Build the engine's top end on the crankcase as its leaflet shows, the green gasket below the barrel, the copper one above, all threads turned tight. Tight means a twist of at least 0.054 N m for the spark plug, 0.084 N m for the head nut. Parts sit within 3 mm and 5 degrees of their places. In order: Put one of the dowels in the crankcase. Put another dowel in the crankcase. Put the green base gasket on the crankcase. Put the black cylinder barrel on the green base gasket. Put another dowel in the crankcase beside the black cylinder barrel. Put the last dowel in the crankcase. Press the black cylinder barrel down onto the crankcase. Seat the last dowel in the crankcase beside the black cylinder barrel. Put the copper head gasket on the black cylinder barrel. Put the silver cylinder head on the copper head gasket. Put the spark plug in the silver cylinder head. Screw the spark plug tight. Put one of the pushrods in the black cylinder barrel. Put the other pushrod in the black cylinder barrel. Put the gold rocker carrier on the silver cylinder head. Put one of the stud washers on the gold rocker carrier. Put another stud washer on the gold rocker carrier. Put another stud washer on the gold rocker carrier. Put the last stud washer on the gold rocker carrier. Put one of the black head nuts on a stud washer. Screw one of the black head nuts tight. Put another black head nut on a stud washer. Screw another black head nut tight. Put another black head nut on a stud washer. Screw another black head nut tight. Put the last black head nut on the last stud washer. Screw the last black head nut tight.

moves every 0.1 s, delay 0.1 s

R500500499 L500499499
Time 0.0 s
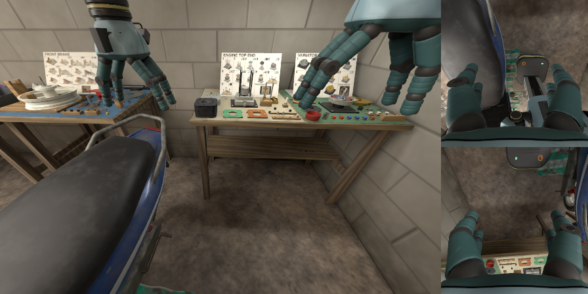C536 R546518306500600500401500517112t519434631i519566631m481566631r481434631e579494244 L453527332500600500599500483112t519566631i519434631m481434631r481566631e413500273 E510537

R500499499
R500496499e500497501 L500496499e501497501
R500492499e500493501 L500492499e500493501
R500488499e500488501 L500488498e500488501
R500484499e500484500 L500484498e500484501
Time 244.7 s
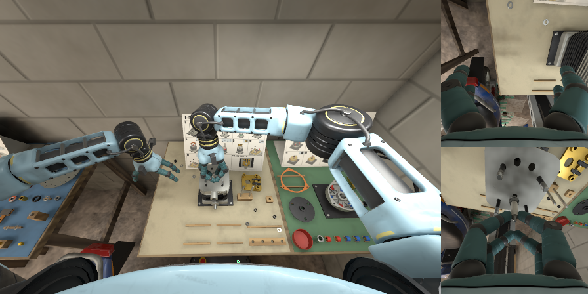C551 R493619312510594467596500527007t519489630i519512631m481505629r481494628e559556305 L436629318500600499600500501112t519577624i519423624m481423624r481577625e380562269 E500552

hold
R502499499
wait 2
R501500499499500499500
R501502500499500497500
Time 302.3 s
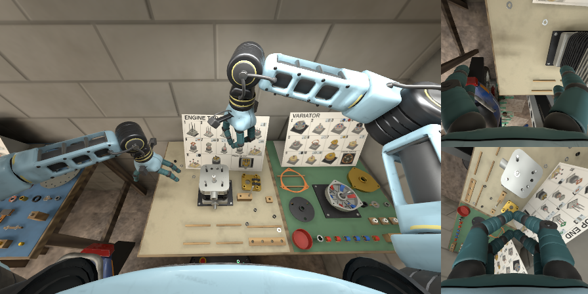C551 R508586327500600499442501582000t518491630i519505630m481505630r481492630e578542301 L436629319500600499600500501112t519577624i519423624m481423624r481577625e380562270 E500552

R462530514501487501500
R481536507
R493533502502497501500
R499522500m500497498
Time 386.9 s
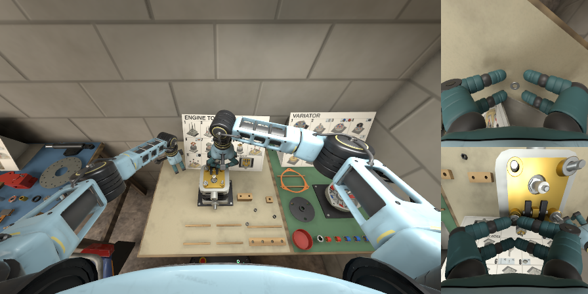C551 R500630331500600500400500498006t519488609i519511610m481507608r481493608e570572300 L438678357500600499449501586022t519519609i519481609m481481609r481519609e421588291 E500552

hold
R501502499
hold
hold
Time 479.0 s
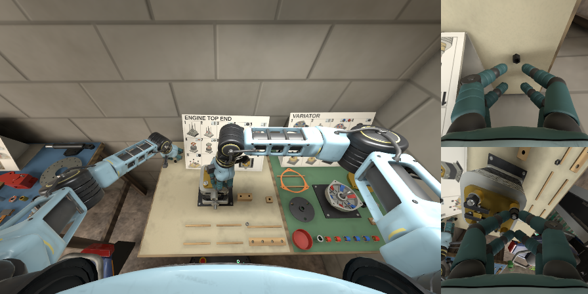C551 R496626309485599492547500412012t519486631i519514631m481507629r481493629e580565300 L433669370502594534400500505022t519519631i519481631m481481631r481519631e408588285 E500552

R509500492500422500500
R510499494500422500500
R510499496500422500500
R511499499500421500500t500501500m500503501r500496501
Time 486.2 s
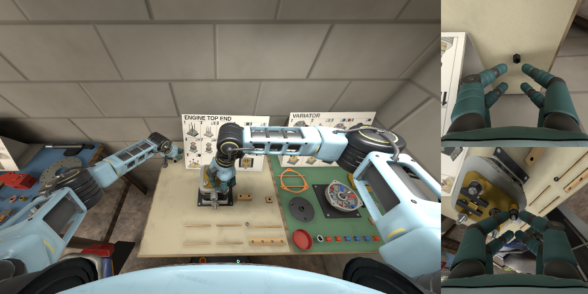C551 R497626308488599488573500431015t518484631i519515631m481508628r481491628e579565300 L433669370502594534400500505022t519519631i519481631m481481631r481519631e408588285 E500552

R510499495500422500500m500501500
R511499498500422500500
R511499500500421500500m500503501r500497501
R511500502500421500500m500504501r500496501e487489505
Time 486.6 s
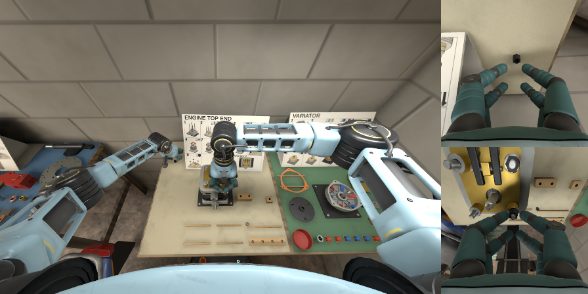C551 R501626307502599483599500513016t518484631i519516631m481509629r481490629e575563302 L433669370502594534400500505022t519519631i519481631m481481631r481519631e408588285 E500552

R510499505500421500500e487486505
R508500506500422500500m500503501
R506499508500422500500t500499500i500501500m500503501r500497501
R504499509500422500500t501505500i500495500m500499501r500501501
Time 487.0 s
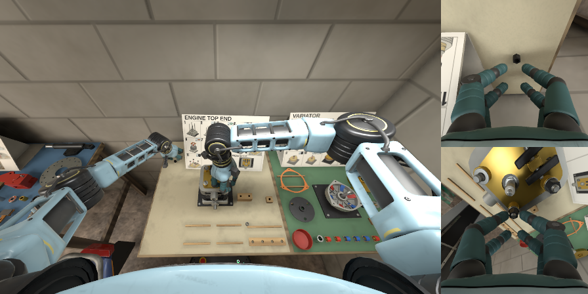C551 R504626309514599491552500586016t518484631i519516631m481513630r481487629e571559303 L433669370502594534400500505022t519519631i519481631m481481631r481519631e408588285 E500552

R502499510500422499500m500498501
R500499508501430499500r500502501
R500500503500471500500t500499500i500501500m500497501r500503501
R501500496500519500500t500502499i500496499m500499500r500501500
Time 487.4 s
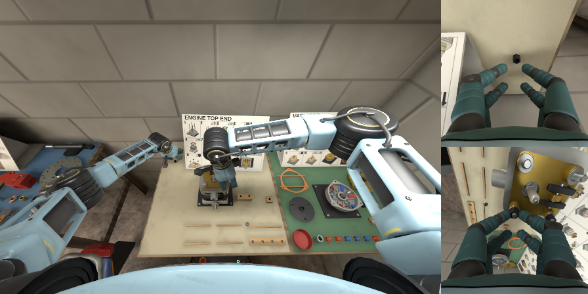C551 R504626312517598505471500596011t519487631i519514632m481512631r481487631e570556304 L433669370502594534400500505022t519519631i519481631m481481631r481519631e408588285 E500552

R502500491500555500500t500507497i500488495m500492496r500508496
R500500489500571500500t500512495i500481492m500485493r500514493
R498500489500577500500t500513495i500480491m500484492r500516492
R496499490500578500500t500513495i500480491
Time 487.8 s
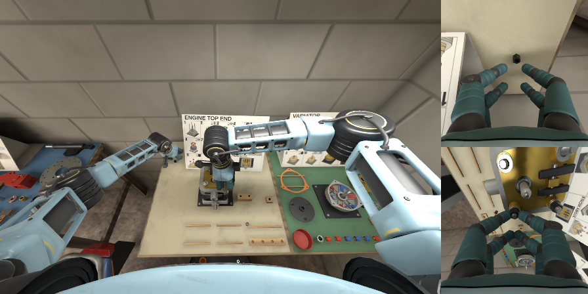C551 R504626310517599496526500597008t519488631i519512631m481506628r481494628e570558303 L433669370502594534400500505022t519519631i519481631m481481631r481519631e408588285 E500552

R494499491500579500500
R493499493500578500500
R492499495500578500500
R491499497500579500500
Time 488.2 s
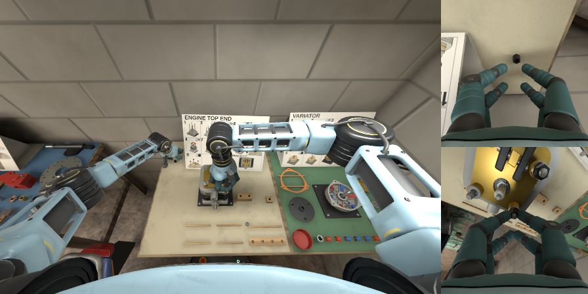C551 R502626307507599484591500541008t519488631i519512631m481505628r481494628e572561303 L433669370502594534400500505022t519519631i519481631m481481631r481519631e408588285 E500552

R491499500500579500500
R491500502500579500500
R492500504500579500500e514504495
R494499506500579500500e511502496
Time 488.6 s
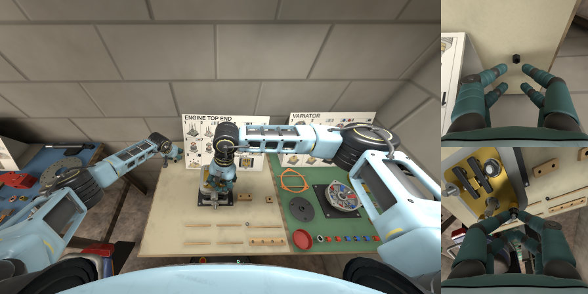C551 R498626307493599485589500454008t518488631i519512631m481505628r481494628e577564301 L433669370502594534400500505022t519519631i519481631m481481631r481519631e408588285 E500552

R496499508500579501500
R498499508500571501500t500510496i500486494m500492496r500508496
R500499503500531501500t500503499i500495498m500497499r500503499
R503499497500485500500t500499500i500501500m500501500r500499500
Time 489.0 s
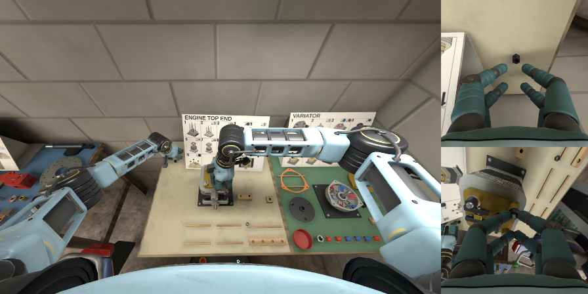C551 R496626310483599495525500403008t518488631i519512631m481505628r481494628e580565300 L434669370502594534400500505022t519519631i519481631m481481631r481519631e408588285 E500552

R505499493500450500500t500497500i500503500m500503500r500497500
R507500492501435500500t500496500i500504500m500504500r500496500
R507500492500430500500
R508500493500429500500
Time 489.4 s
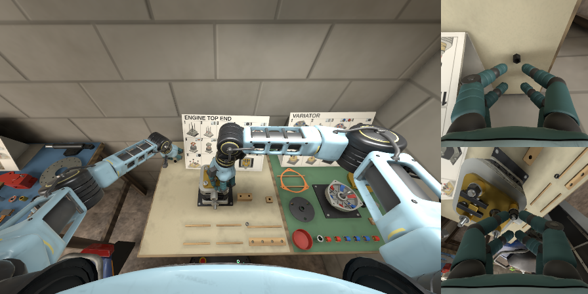C551 R497626308487599488568500427015t518484631i519515631m481508629r481491628e579565300 L433669370502594534400500505022t519519631i519481631m481481631r481519631e408588285 E500552

R509499494500428500500m500503501r500498501
R510499496500428500500
R510499499500428500500m500503501r500498501
R510500501500428500500t501505500i500494500m500499502r500500502
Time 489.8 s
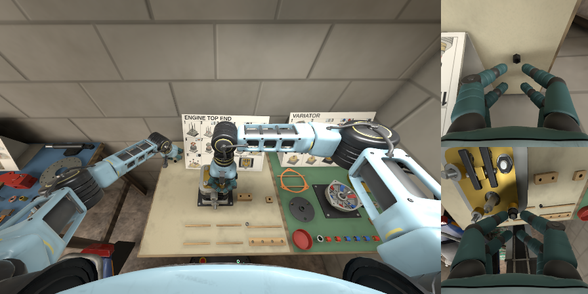C551 R500626307500599483600500499018t518483631i519516631m481511629r481488629e575563301 L433669370502594534400500505022t519519631i519481631m481481631r481519631e408588285 E500552

R510499503500429500500m500499502r500501502
R508499504500432500500t501506500
R506500503500451500500t500503498i500496498m500499499r500501499
Rt500507497i500489495m500492496r500508496
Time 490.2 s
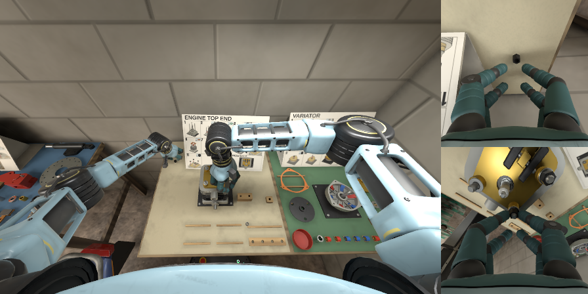C551 R503626308512599488571500571011t519486632i519513632m481511631r481489631e572561303 L433669370502594534400500505022t519519631i519481631m481481631r481519631e408588285 E500552

Rt500511494i500482491m500485492r500515492
R501499499500497500500t500510496i500484492m500487494r500513494
Rt500506498i500490496m500496499r500504499
Rt500504499i500493497m500499500r500501500
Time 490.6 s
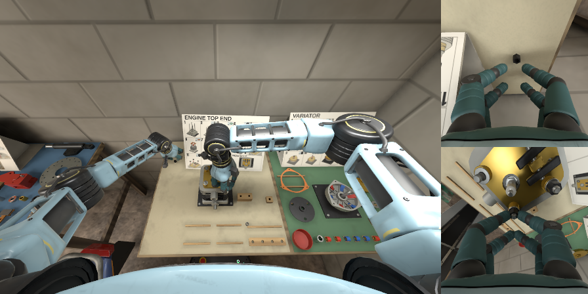C551 R504626308514598490559500581008t519487630i519511631m481506628r481494628e571560303 L433669370502594534400500505022t519519631i519481631m481481631r481519631e408588285 E500552

hold
Rm500498499
Rt500506498i500490496m500496498r500504498
Rt500511495i500483492m500489494r500511494
R501499498500504500500t499513494i500479489m500485492r500515492
R499499497500521500500t499514494i500478489m500484492r500515492
R497499495500542500500r500515492
R495499494500557500500
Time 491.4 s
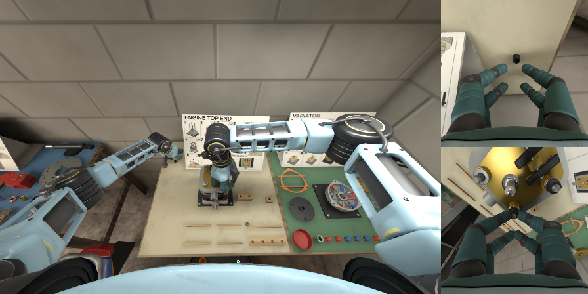C551 R504626308514598489564500577008t518488630i519511631m481505628r481494628e571560303 L433669370502594534400500505022t519519631i519481631m481481631r481519631e408588285 E500552

R493499495501564500500t501515493i500476487m500483490r500517490
R492499496500567500500t501518491i500472484m500479487r500521487e510503497
R492499498500567500500t501521489i500468480m500475483r500525484e513503496
R492499500500566500500t501524487i500465476m500472480r500528480
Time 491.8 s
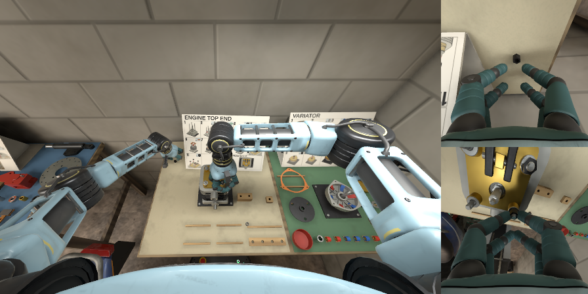C551 R501626307504598483598500520007t518488630i519511631m481505628r481494628e574562302 L433669370502594534400500505022t519519631i519481631m481481631r481519631e408588285 E500552

R493499502500562500500t501523487i500466477m500473480r500527481
R494499502500555500500t501524487i500465476m500472480r500528480
R496499503500545501500t501526485i500462472m500469476r500531477
R498499502501529500500t501529482i500459467m500466472r500534472
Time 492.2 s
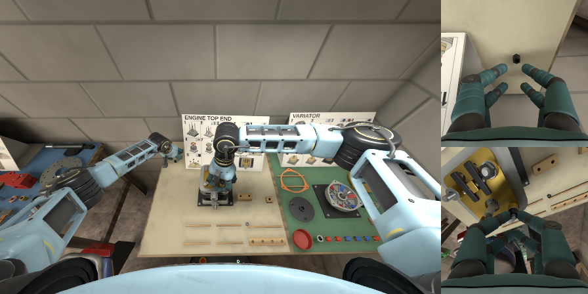C551 R498626307492598485587499451007t518488630i519511631m481505628r481495628e577564301 L433669370502594534400500505022t519519631i519481631m481481631r481519631e408588285 E500552

R501499503501515500500
Ri500462469
Rt501523485
Rt501519488i500466472r500534473
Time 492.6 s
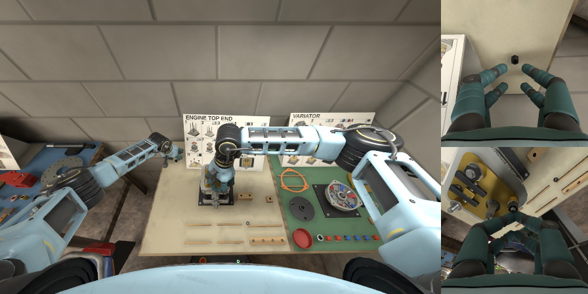C551 R497626308488598487572500431000t518497626i519505628m481504628r481495628e580565302 L434669371502594534400500505022t519519631i519481631m481481631r481519631e410588287 E500552

Rt501495505i500506503m500501503r500498503
hold
Rt501496504r500499502
Rt501484504i500508501m500511501r500490501
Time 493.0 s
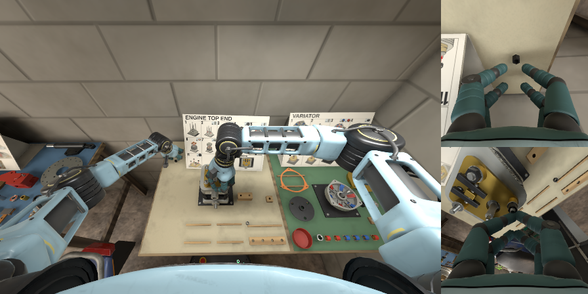C551 R497625308488598487572500430000t516497628i519509631m481506631r481493630e579564302 L434669371502594534400500505022t519519631i519481631m481481631r481519631e409588287 E500552

Rt502480504i500507500m500511500
Rt503478504r500491500
Rt503478504
R501501500500500500500t502494501
